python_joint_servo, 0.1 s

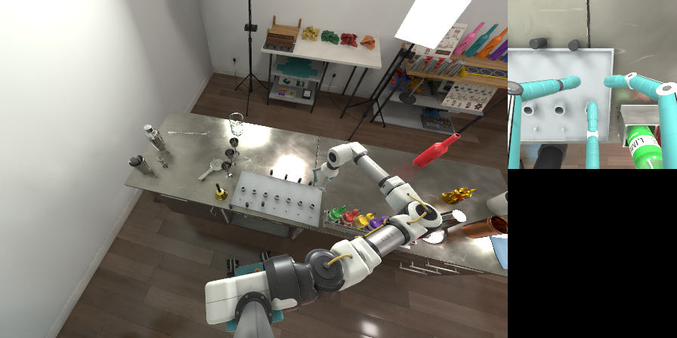R joints 74 80 -87 92 -93 79 -23, 447 -476 135, -1 0 -100, -82 -57 1, 35, tips 0 -24 199, 21 12 199, -21 12 199. Torso joints 540. Base. Camera 39 -25 1148, 49 -8 -87, -17 -98 -1
arm.servo_j([1.299, 1.396, -1.513, 1.599, -1.624, 1.372, -0.402])
arm.gripper.move(0.035)
arm.move_thumb(0.000, -0.024, 0.199)
arm.move_index(0.021, 0.012, 0.199)
arm.move_middle(-0.021, 0.012, 0.199)
torso.move(0.540)
base.move(0.000, 0.000, 0.000)

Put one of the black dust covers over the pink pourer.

arm.servo_j([1.250, 1.266, -1.528, 1.448, -1.641, 1.296, -0.419])
arm.gripper.move(0.036)
